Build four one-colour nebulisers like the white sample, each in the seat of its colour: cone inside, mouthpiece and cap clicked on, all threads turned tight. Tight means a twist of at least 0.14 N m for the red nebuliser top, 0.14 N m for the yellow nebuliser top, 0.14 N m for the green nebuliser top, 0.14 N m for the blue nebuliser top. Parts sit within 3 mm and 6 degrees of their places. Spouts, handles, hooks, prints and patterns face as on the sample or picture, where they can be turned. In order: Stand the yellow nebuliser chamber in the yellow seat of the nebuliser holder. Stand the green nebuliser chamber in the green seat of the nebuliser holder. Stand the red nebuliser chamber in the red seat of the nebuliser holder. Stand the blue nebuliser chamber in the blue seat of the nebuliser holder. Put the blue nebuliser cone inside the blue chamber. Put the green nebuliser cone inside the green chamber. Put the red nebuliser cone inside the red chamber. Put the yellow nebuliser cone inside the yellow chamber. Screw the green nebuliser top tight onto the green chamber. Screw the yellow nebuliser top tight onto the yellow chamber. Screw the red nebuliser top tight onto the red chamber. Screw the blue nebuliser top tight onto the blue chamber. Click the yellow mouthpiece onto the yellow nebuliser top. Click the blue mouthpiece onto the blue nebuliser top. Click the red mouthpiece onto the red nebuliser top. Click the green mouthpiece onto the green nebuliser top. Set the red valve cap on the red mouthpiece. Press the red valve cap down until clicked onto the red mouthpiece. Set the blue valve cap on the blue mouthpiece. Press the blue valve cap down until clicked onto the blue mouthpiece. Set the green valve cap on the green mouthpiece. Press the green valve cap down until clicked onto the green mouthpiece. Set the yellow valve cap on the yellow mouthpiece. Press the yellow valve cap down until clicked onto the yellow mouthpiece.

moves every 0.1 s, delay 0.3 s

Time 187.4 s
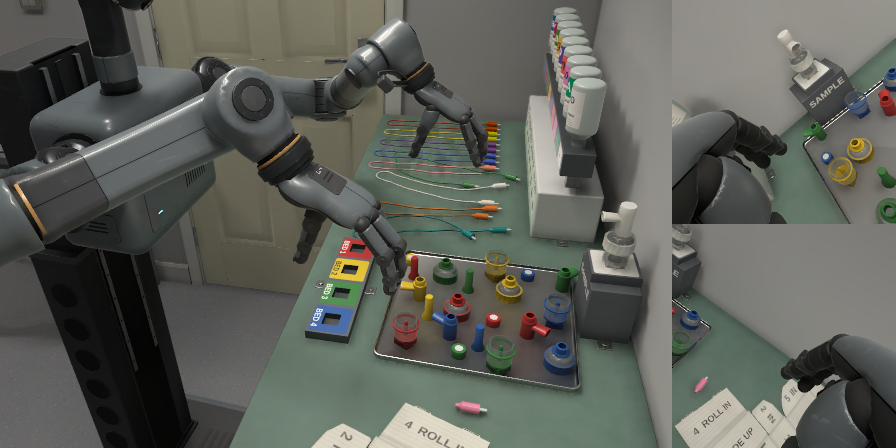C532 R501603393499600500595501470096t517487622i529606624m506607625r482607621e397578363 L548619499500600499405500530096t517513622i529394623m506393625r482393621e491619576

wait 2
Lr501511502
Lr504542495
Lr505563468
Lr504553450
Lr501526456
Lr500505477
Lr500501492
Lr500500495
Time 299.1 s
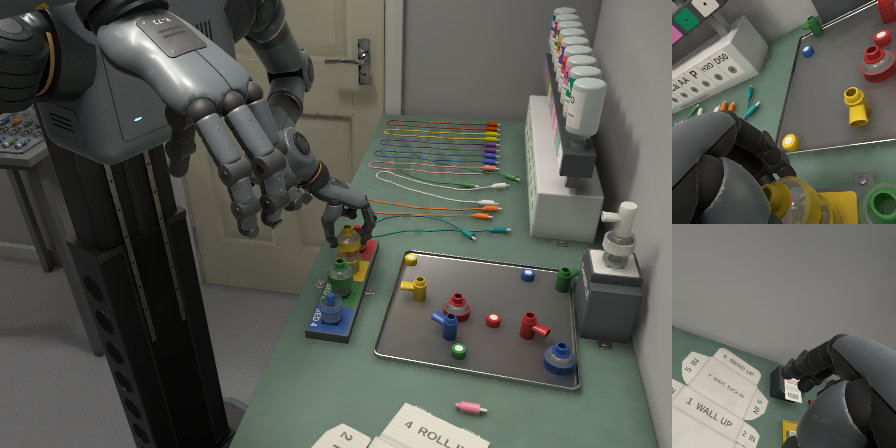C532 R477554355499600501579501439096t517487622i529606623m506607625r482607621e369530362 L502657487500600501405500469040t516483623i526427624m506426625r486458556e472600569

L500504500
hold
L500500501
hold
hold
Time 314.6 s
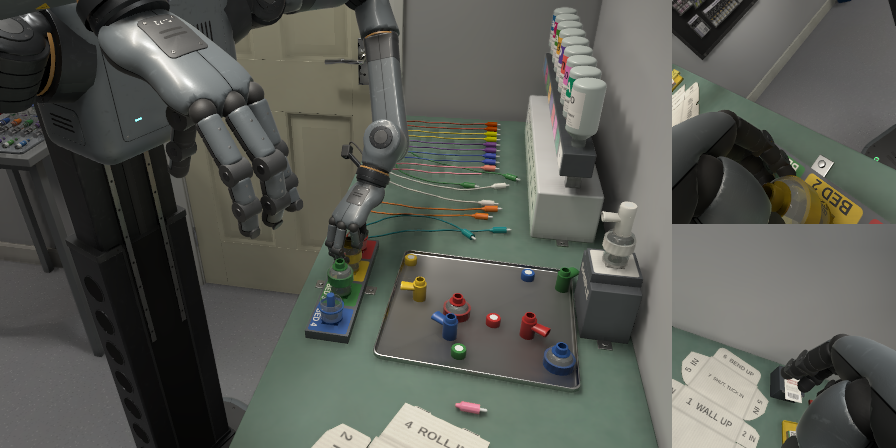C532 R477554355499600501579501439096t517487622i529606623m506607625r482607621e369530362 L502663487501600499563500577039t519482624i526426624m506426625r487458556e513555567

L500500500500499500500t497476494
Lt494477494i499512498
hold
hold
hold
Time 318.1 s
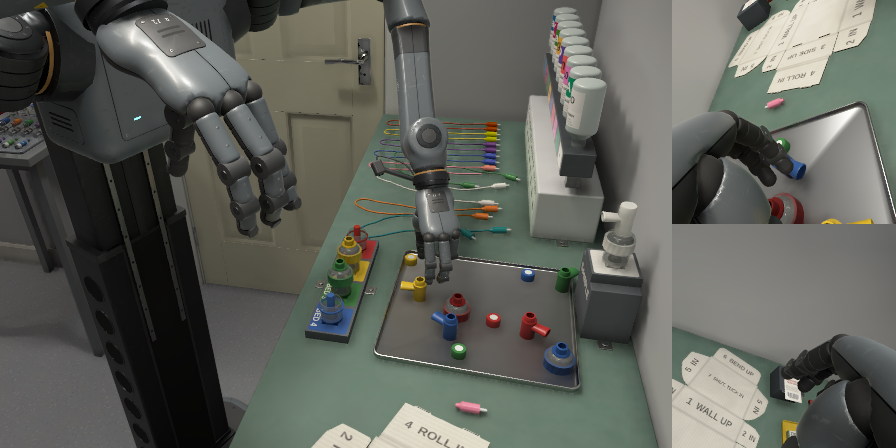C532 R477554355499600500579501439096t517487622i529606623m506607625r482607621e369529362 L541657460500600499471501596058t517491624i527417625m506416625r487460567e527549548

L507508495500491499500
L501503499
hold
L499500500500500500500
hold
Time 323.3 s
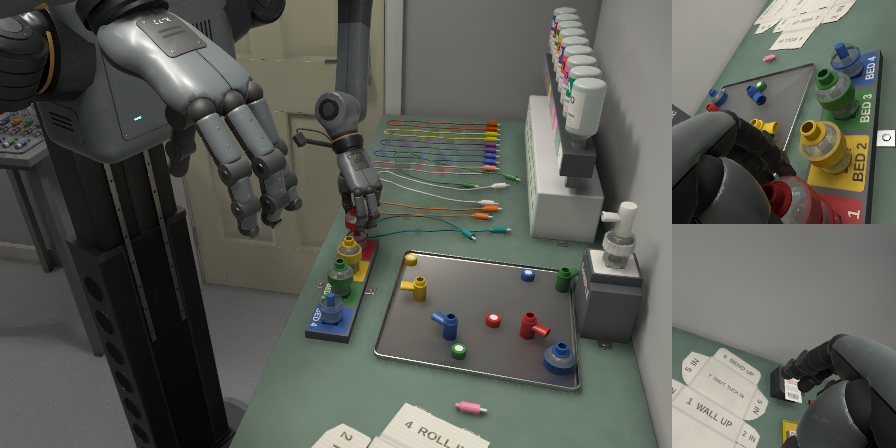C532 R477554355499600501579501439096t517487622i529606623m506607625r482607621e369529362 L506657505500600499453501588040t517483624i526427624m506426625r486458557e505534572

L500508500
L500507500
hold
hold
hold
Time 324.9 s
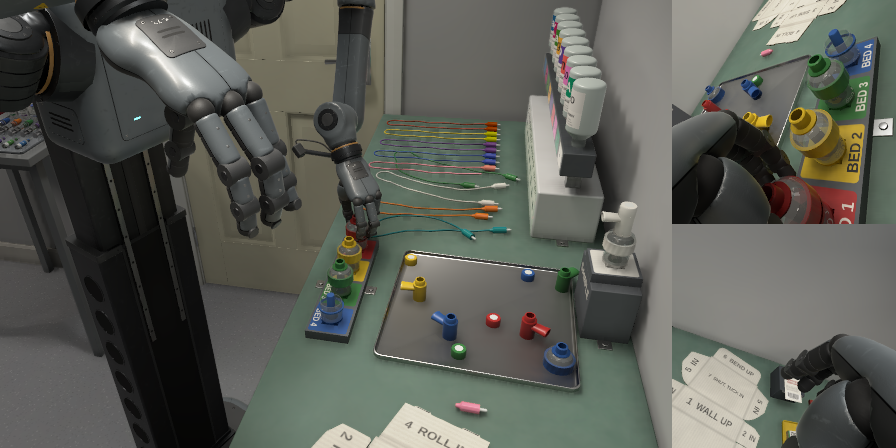C532 R477554355499600501579501439096t517487622i529606623m506607625r482607621e369529362 L506662505503600499453502588040t517483624i526427624m506426625r486458557e507539572

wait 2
Le497501503
hold
Le495501505
hold
Le494503505
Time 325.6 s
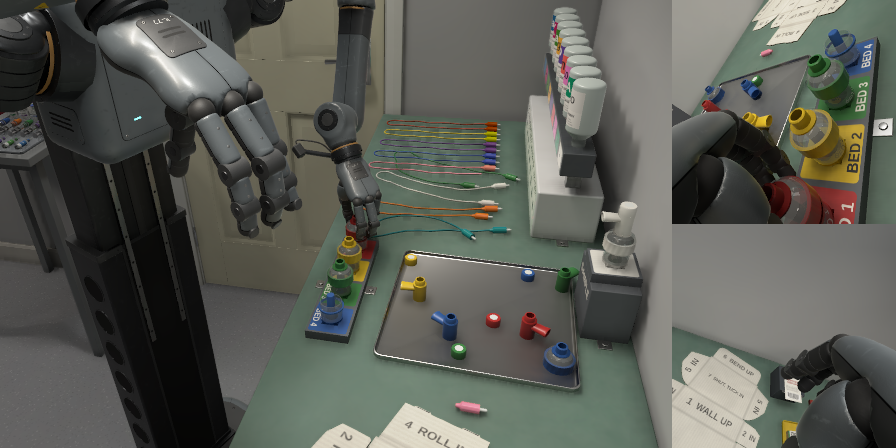C532 R477554355499600501579501439096t517487622i529606623m506607625r482607621e369529362 L506662505503600499453502588040t517483624i526427624m506426625r486458557e507540572

hold
L499501500e494503506
Le493503507
Le492503507
Le492505506
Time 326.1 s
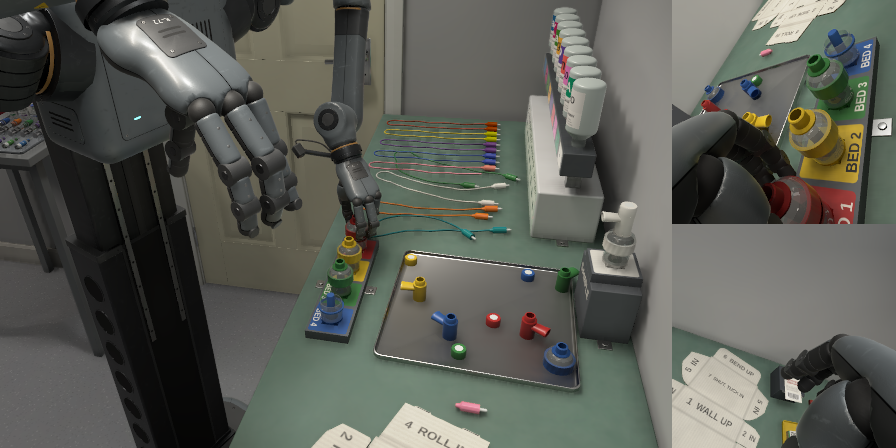C532 R477554355499600501579501439096t517487622i529606624m506607625r482607621e369529362 L506662505503600499453502588040t517483624i526427624m506426625r486458557e503541575

Le490505508
Le489505509
L499501499e486507511
Le484509512
Le481511512
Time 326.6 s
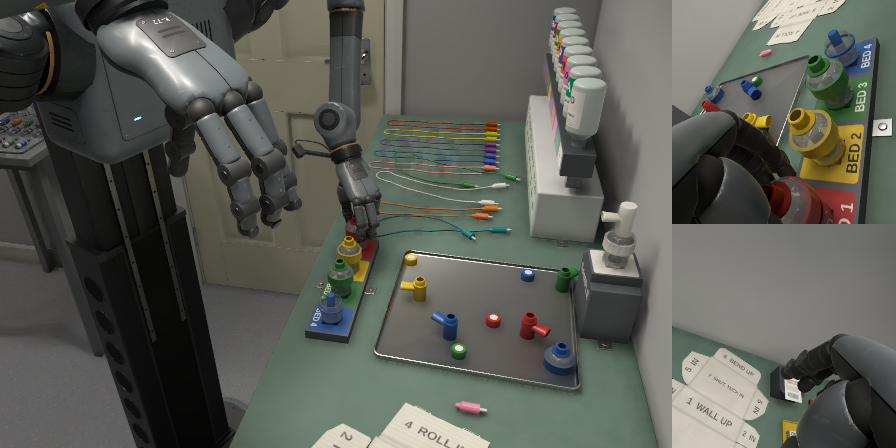C532 R477554355499600501579501439096t517487622i529606623m506607625r482607621e369529362 L506662505503600499453502588040t516483623i526427624m506426625r486458557e500542578

L499501499499501500500e478511514
Le477511514
Le477513512
L499501498500508500500t504475494m500513496e476514511
L499501499500528500500
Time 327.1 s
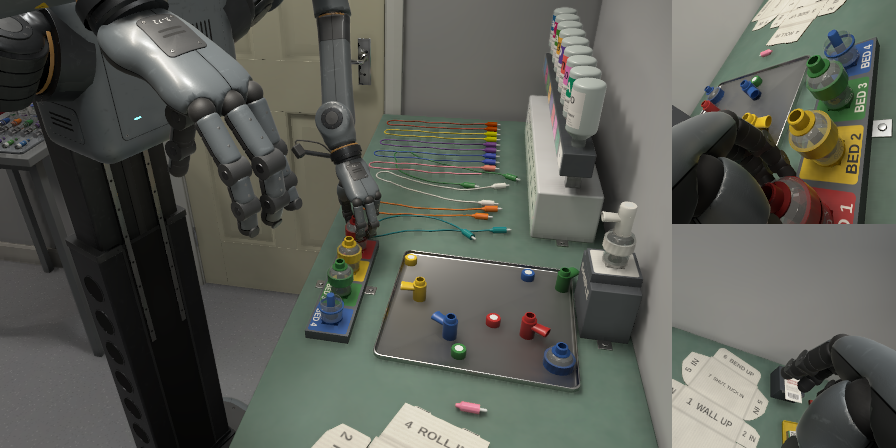C532 R477554355499600501579501439096t517487622i529606623m506607625r482607621e369529362 L506662505503600499453502588040t516483623i526427624m506426625r486458557e491547583

L499502499500542500500e483522505
L500501500500539501500
L500500500500532501500
L499500499500529500500
L499499500500526500500
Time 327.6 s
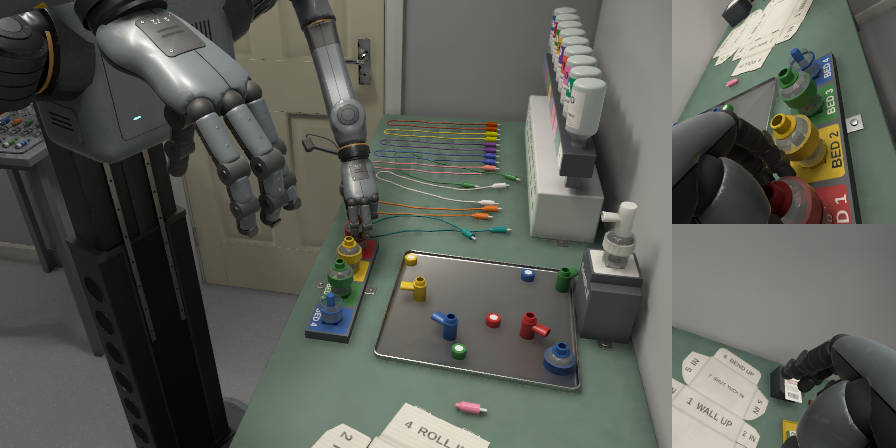C532 R476554355500600501579501439096t517487622i529606623m506607625r482607621e369529362 L506662505503600499494501600040t517483623i526427624m506427625r486458557e479556588

L499499501500522500500
L499499501500519500500
L499499501500518501500
L499500501500518501500
L499500501500518500500
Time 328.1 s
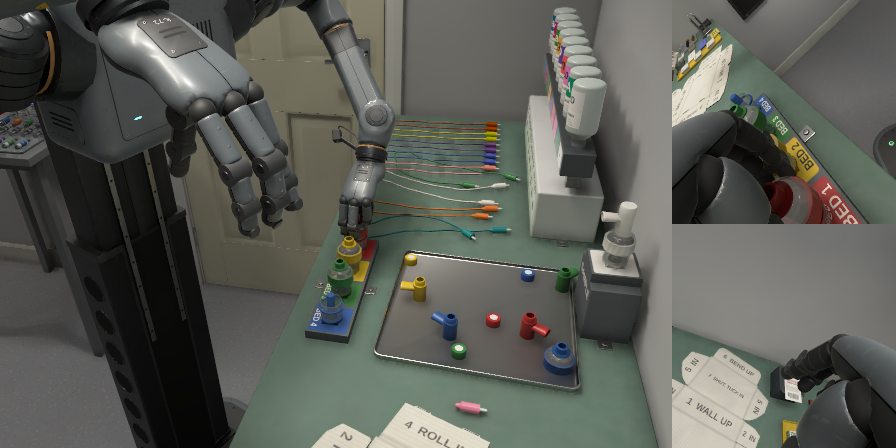C532 R477554355499600501579501439096t517487622i529606623m506607625r482607621e369529362 L506662505502600498538501592040t518483623i526427624m506427625r486458557e485558585

L499500501501517500500
L500500501501517500500
L501500500500518501500
L501501500500518501500t501475495i499511498m500512497r500499500
L501501500500518501500
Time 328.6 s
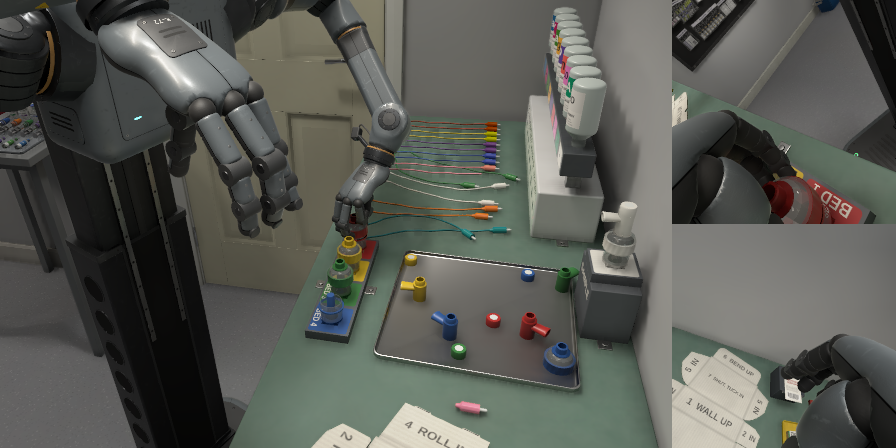C532 R477554355499600501579501439096t517487622i529606624m506607625r482607621e369529362 L505662506502600498569500572039t518483623i526427624m506427625r486458557e493561581

L501501499500518501500
L501502499500522501500
L500501499500536500500
L500501500500549500500
L500501500500553501500
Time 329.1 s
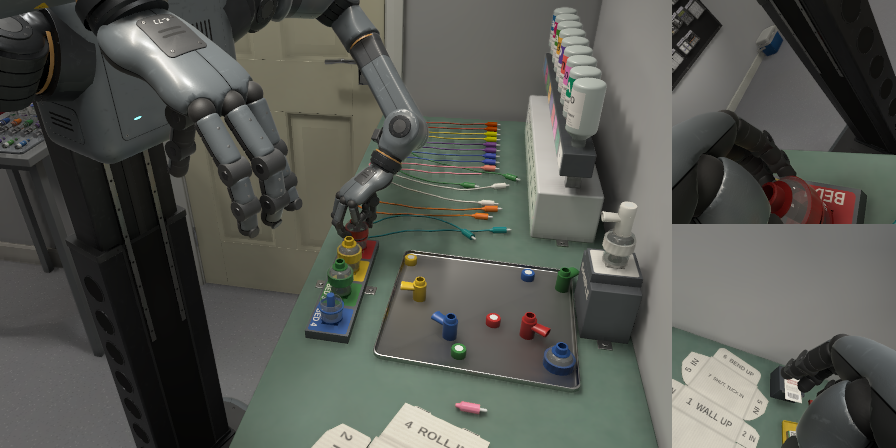C532 R477554355499600501579501439096t517487622i529606623m506607625r482607621e369529362 L506662505500600497590501544040t517483623i526427624m506427625r486457557e499567577

L500501500501554501500
L500501500501554500500
L500501500500548500500
L500501500500527500500
hold
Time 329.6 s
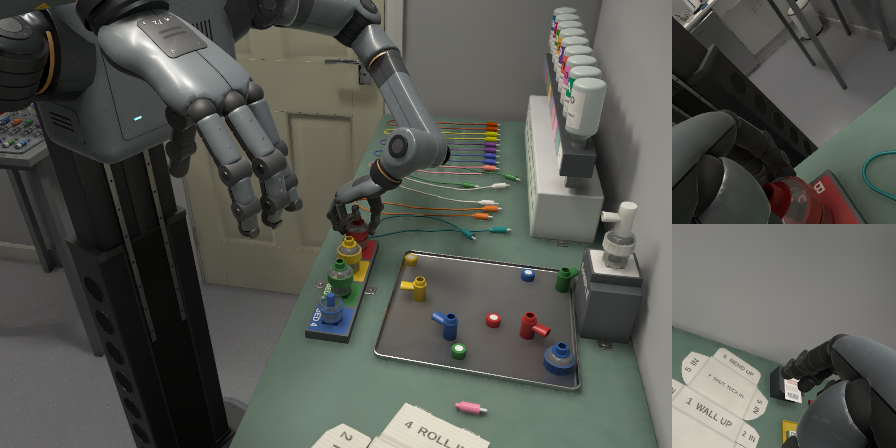C532 R477555355499600501579501439096t517487622i529606624m506607625r482607621e369529362 L506662505498600499589501454040t517483624i526427624m506427625r486457557e510575563

hold
L499501500500498500500t501483497i500508499m500508498
L499500500500494500500t500496500i500502500m500502500
L500498500500488500500t500501500i500499500m500499500
L500497500500482500500t500501500i500499500m500499500
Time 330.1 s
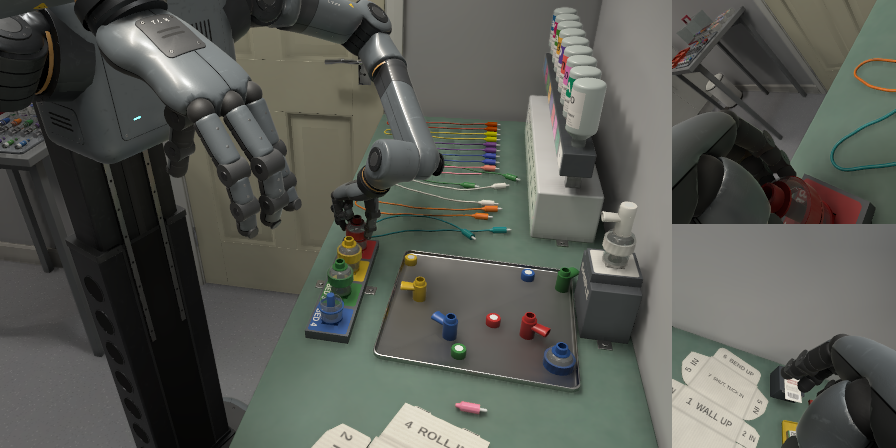C532 R477554355499600501579501439096t517487622i529606623m506607625r482607621e369529362 L506662505498600499568501427040t517483624i526427625m506427625r486457557e513576561

L500497499500468500500t500501500i500498500m500498500
L499498500500455499500t500502500i500498500m500498500
L500498501500449499500t501505500i501494500m500494500r500501502e480486526
L500498501499447500500r500501505
L499498500499447500500t500501500m500496499r500501505
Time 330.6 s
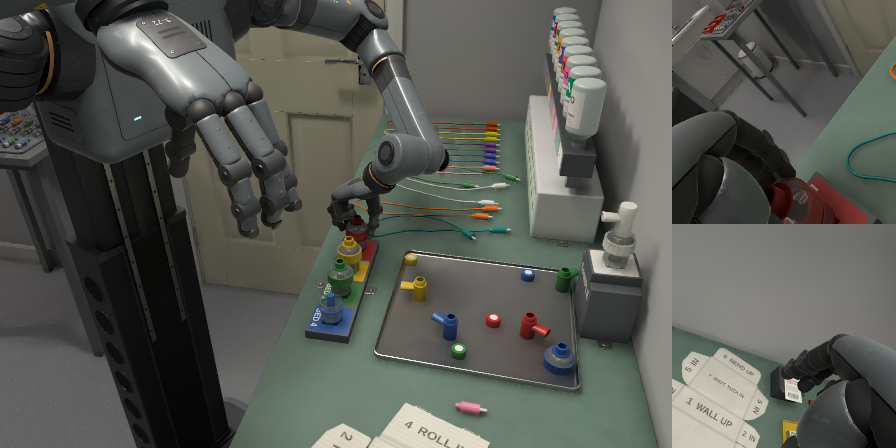C532 R477555355499600501579501439096t517487622i529606624m506607625r482607621e369529362 L506661505499600499592501460045t516486624i526424625m506424625r486457557e508573567

L500498500500448499500i500499500m500499499r500501505
L500498499500448499500t500498500r500501505
L500499499499448500500r500501504e472476522
L499499499499448500500t500499500r500501503
L499499500500448499500e466484519
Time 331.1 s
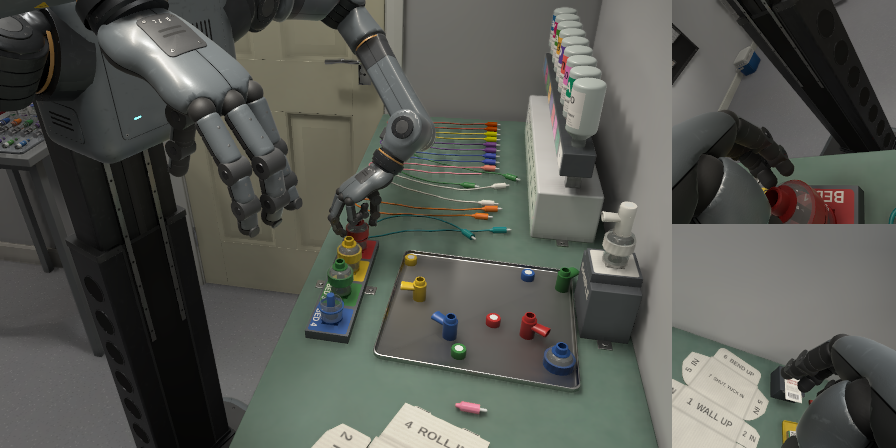C532 R477554355499600501579501439096t517487622i529606623m506607625r482607621e369529362 L506660505500600499589500546053t517489624i527419625m506419625r487458562e498564577

L500499500500447499500
L500499500500447499500
L500499499500448499500
L500499498499448500500
L501499498499448499500
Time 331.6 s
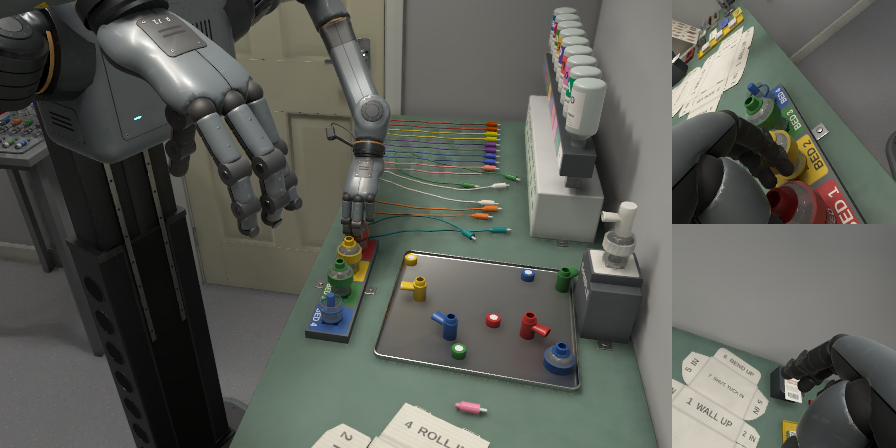C532 R477554355499600501579501439096t517487622i529606623m506607625r482607621e369529362 L506660506501600499500501600052t517488624i527419625m506419625r487460566e481551588

L501500500501450499500
L499505502501462500500
L497509501501475500500
L498507500500488499500
L499502499500497500500
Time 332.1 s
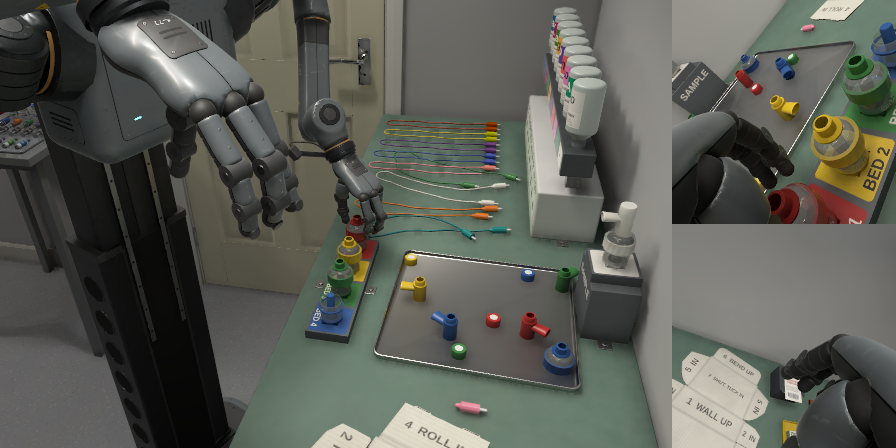C532 R477555355499600501579501439096t517487622i529606623m506607625r482607621e369529362 L507660505501600500420501559052t517488624i527419625m506419625r487460566e479555588

hold
hold
L500500500t500497500i500503500m500503500
Lt500495500i500505500m500505500
Lm500505500
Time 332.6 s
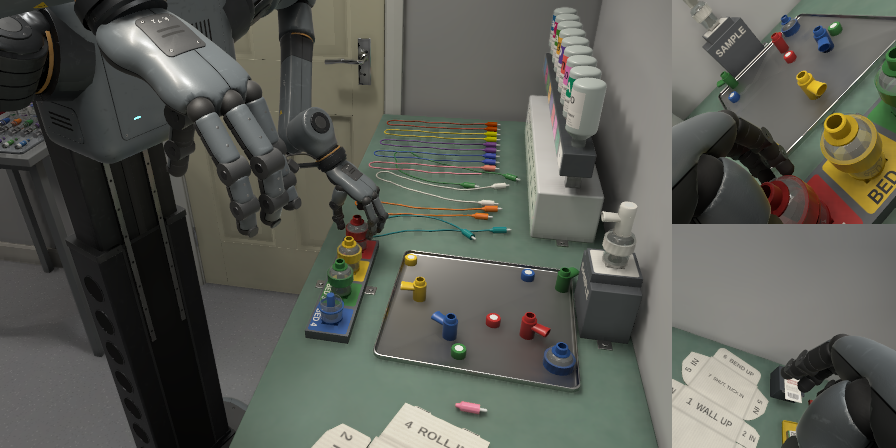C532 R477554355499600501579501439096t517487622i529606623m506607625r482607621e369529362 L506662505501600500411500546052t517488624i527419625m506419625r487460566e475560588

Lt500496500i500505500m500505500
Lt500501500i499506500m500501500
Lt500496499i500502499m500502499
Lt501486498i500505499m500505499r500500498
Lt502476495i499508498m500509497r500500497
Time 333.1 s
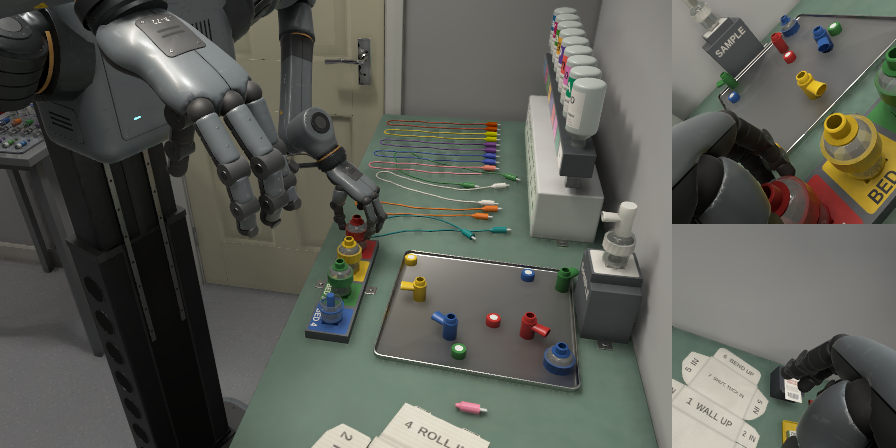C532 R476554355499600501579501439096t517487622i529606623m506607625r482607621e369529362 L506662505501600500411501546044t517484624i526424625m506423625r487460566e475560588

L500500500500503500500t502476495i499511498m500510497e506496499
L501500500500521499500t502476495i499513498m500512497r500500497e520480496
L502500499499541499500t502477495r500500497
L502500499499550500500m500512497
L501500500500551500500r500500497
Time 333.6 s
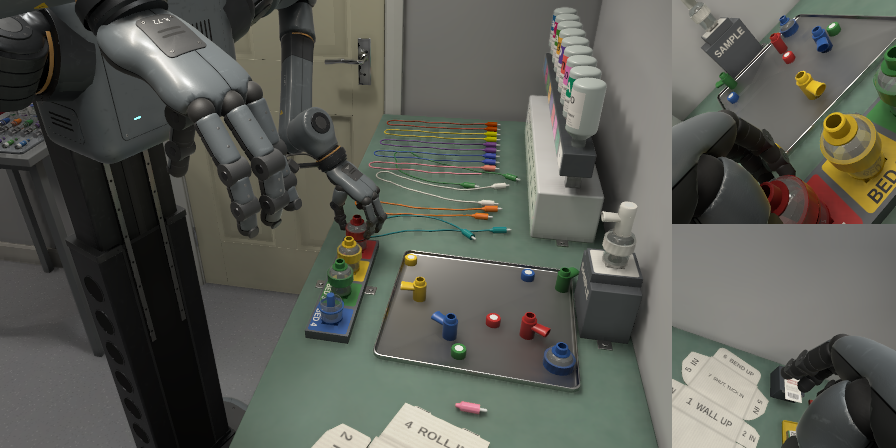C532 R476554355499600501579501439096t517487622i529606623m506607625r482607621e369529362 L506662505501600500414501551040t517482623i526425625m506424624r487460564e479557588

L501500501501551500500
L501500501501552500500
L501500500500552500500r500499498
L501500500499552501500
L502500500499551501500
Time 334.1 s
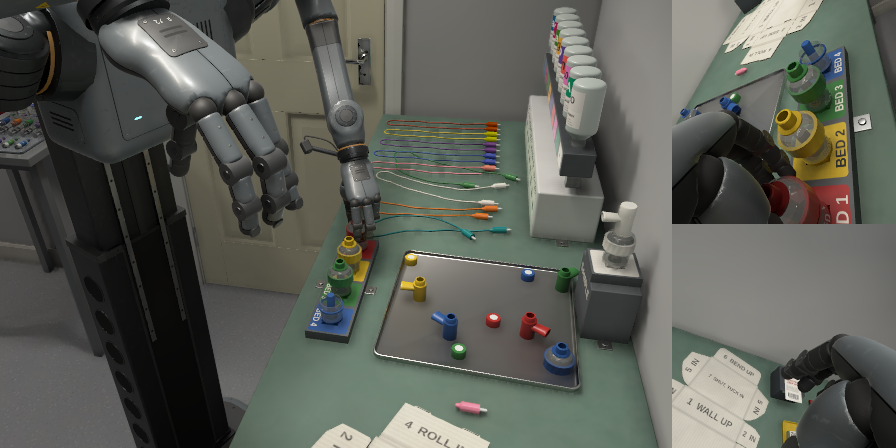C532 R477554355499600501579501439096t517487622i529606623m506607625r482607621e369529362 L506662506502600500489500599040t517482623i526426625m506426624r487460559e481555587

L502500499500551500500r500499499
L501500499500552500500
L501500499500552500500
L501500499500552501500
L501500499501552501500
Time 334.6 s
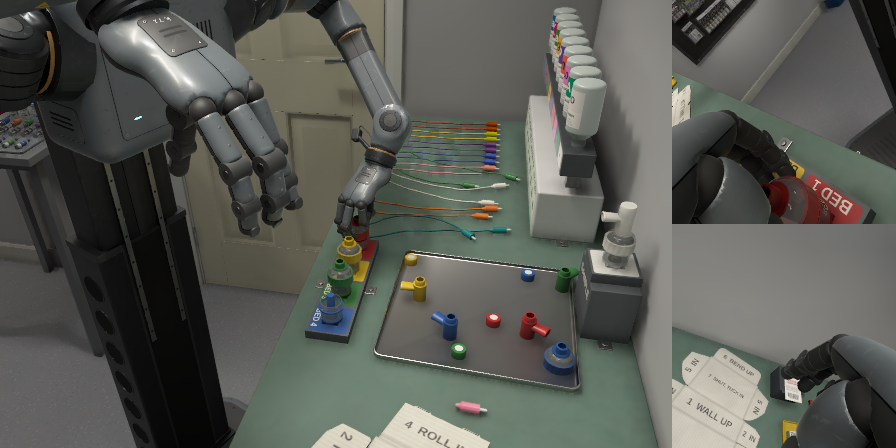C532 R477554355499600500579501439096t517487622i529606624m506607625r482607621e369529362 L506662505501600499576500565040t517482623i526426625m506426624r487458557e496564579

L501500499500552500500
L500500498500552500500
L500500498500551500500
L500500498500548500500
L500500499500530500500
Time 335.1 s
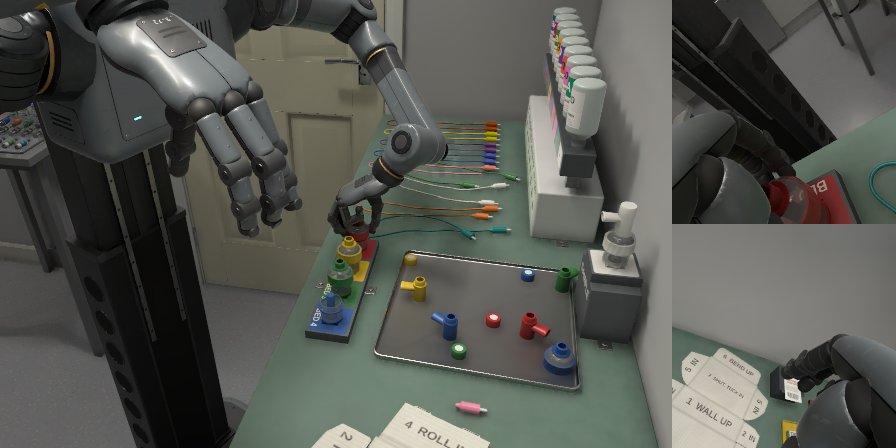C532 R477554355499600500579501439096t517487622i529606624m506607625r482607621e369529362 L506663505500600498599500483040t517482623i526426625m506425624r487458557e506572569

L500500499501511500500
hold
hold
L500500499499498500500t501482497i499509499m500508498
L500499499499494500500t500494499i500503499m500503499
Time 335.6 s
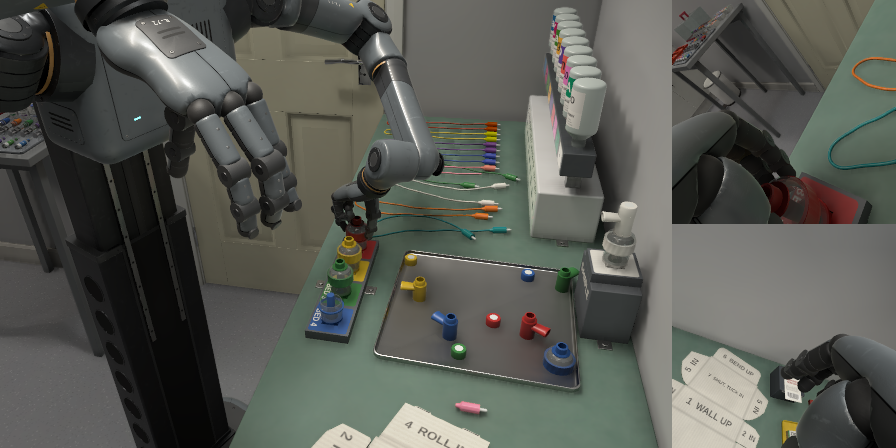C532 R477554355499600501579501439096t517487622i529606623m506607625r482607621e369529362 L506663505500600499568500427040t517482623i526426625m506425624r487458557e513577560

L500498500500489500500t500501500i500499500m500499500
L499497500500482500500t500501500i500499500m500499500
L499497500500468500500t500502500i500498500m500498500
L500497501500455500500t500502500i500498500m500498500e484491522
L500498501500449500500t500504500i500495500m500496500r500501501
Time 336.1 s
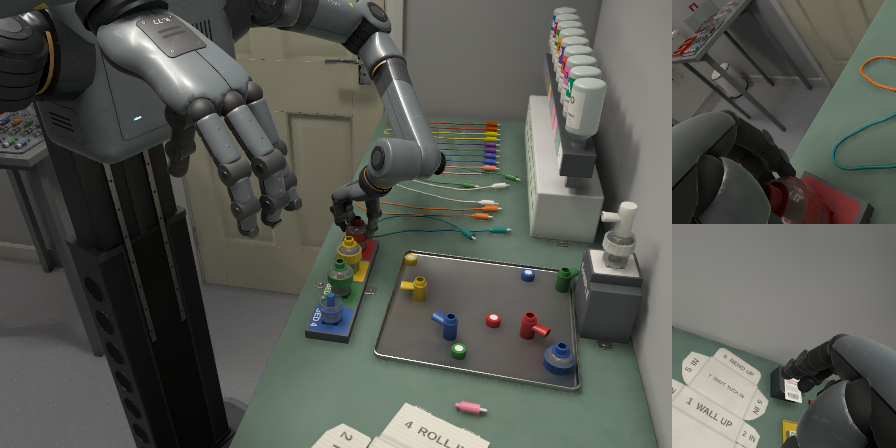C532 R477554355499600501579501439096t517487622i529606623m506607625r482607621e369529362 L506662505500600499577500436043t517484624i526424625m506424625r487458557e511575562

L499499501499448500500t500503500r500501505
L500498500499448500500
L500498500500448500500r500501506
L499498500500448500500r500501505e474475524
L499499500500448499500
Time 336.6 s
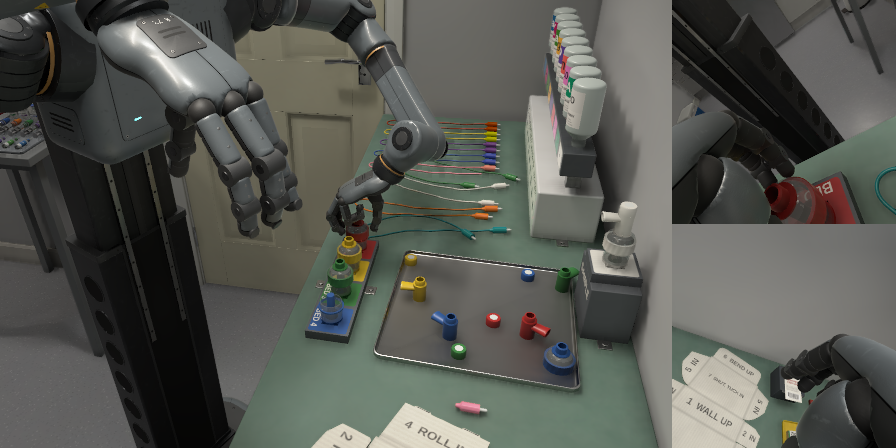C532 R477554355499600501579501439096t517487622i529606623m506607625r482607621e369529362 L506661505500600499600500508051t517488624i527420625m506420625r487459559e504570572

L499499500499448499500r500500502
L499499500499448499500t500499500r500500501
L499499500500447499500
L500500500500447500500
L500500499499448500500
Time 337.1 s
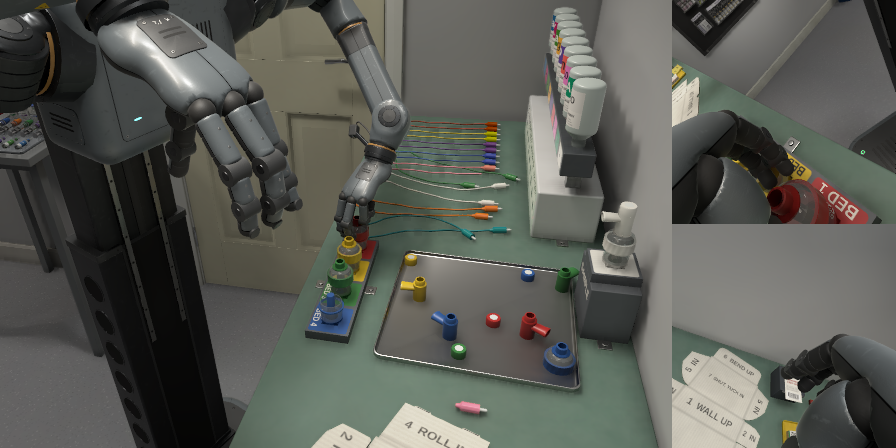C532 R477554355499600501579501439096t517487622i529606623m506607625r482607621e369529362 L507660505501600499549500587052t517488624i527419625m506419625r487460566e490557584

L500499498499448499500
Re499500500 L500499499500447499500e507499497
L500501501500450499500
L499505502501462499500
L497509501501476500500e483530503
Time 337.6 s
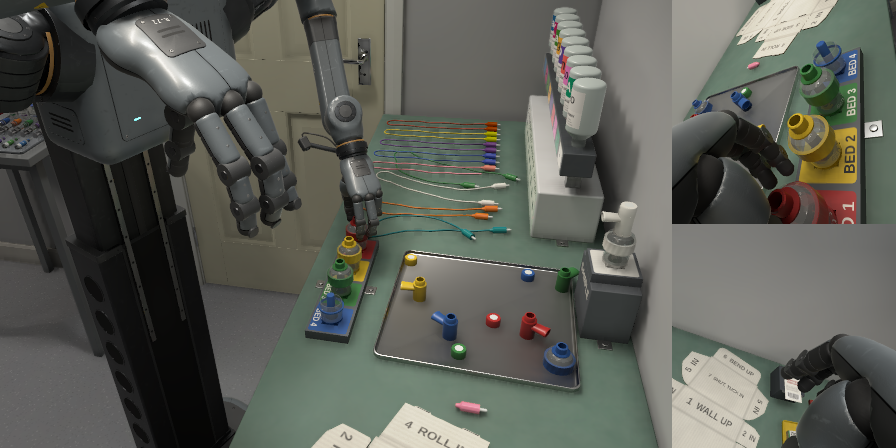C532 R476554355499600501579501439096t517487622i529606624m506607625r482607621e369529362 L507660505501600499454501589052t517487624i527419625m506419625r487460566e482549587

L498506499500488500500
L500502499
hold
hold
Lt500497500i500503500m500503500
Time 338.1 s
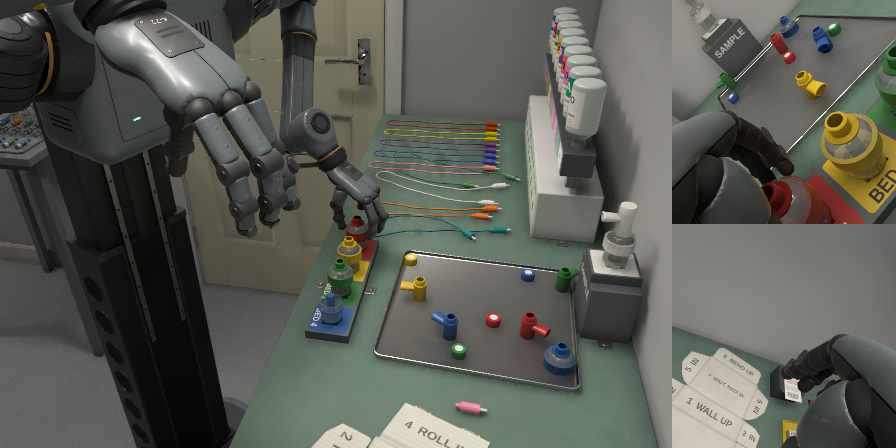C532 R476554355500600501579501439096t517487622i529606624m506607625r482607621e369530362 L507662505501600500411501545052t517487624i527419625m506419625r487460566e476560588

Lt500495500i500505500m500505500
Lm500505500
Lt500496500i499505500m500505500
Lt500501500i499506500m500501500
hold
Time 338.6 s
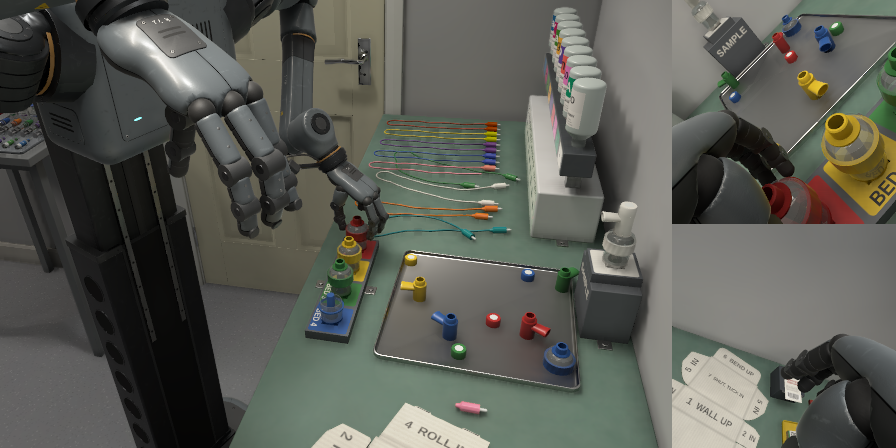C532 R476554355499600501579501439096t517487622i529606624m506607625r482607621e369530362 L507662505501600500411501546045t517485624i526422625m506423625r487460566e476560588

Lt500496499i500502499m500502499
Lt501485498i500504499m500507498r500500498
Lt502476496i499509498m500511497r500500497
Lt502475495i499511498m500511497
L500500500500504500500i499512498m500513497r500500497
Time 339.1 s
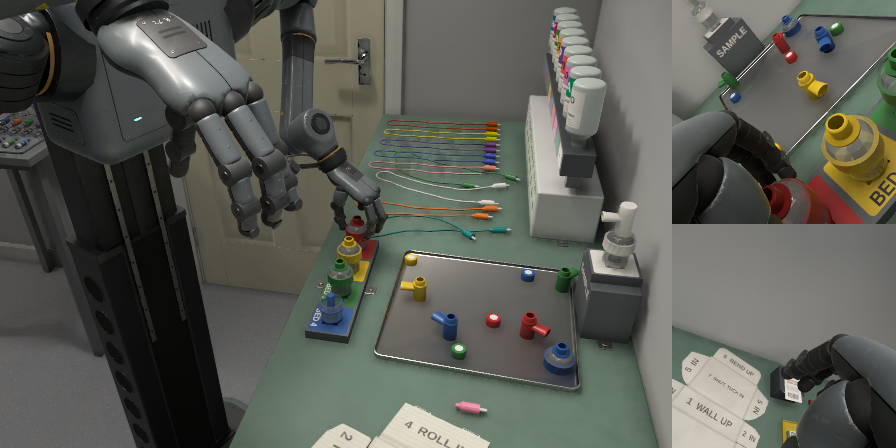C532 R477554355499600501579501439096t517487622i529606623m506607625r482607621e369530362 L507662505501600500411501546043t517485623i526426625m506425624r487460566e476560588

L500500500500521500500t502476495r500500497
L500501500500540500500
L501501500500550500500r500500497
L500501501500552500500
L500501502500551500500
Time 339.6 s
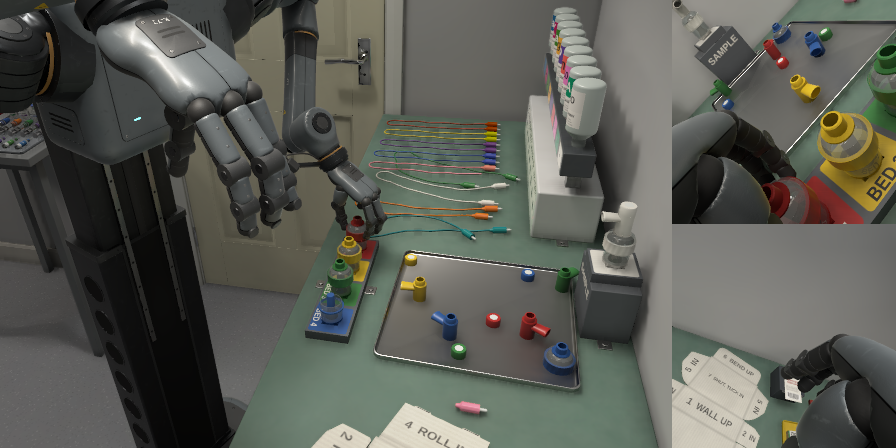C532 R476554355500600501579501439096t517487622i529606623m506607625r482607621e369530362 L507662505501600500418501557039t516482623i526427625m506426625r487460562e479557588

L500501502501551500500r500499498
L501501501500551501500
L502501501500551501500
L502501500500551500500r500499499
L502501500500552500500e531519480
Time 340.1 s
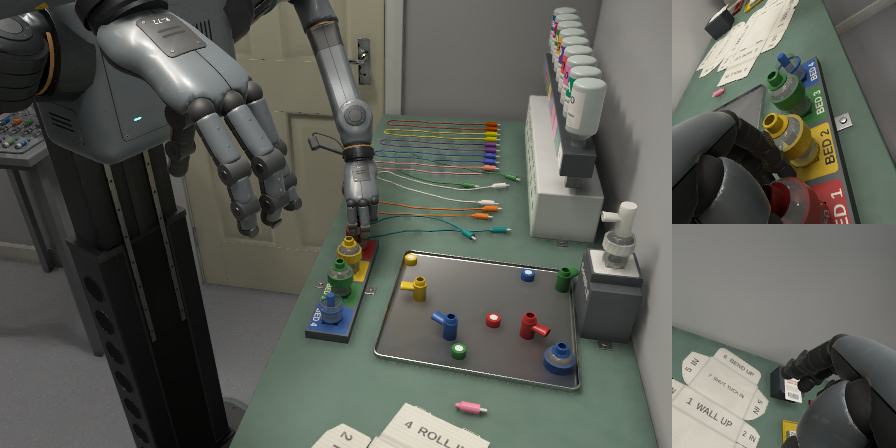C532 R476554355500600501579501439096t517487622i529606624m506607625r482607621e369530362 L506663506502600500508500600039t517483624i526427625m506426625r487459558e482557587

L501501500501552500500
L501501500501551500500
L502501500501551501500
L501501499500551501500
L501501499500552500500
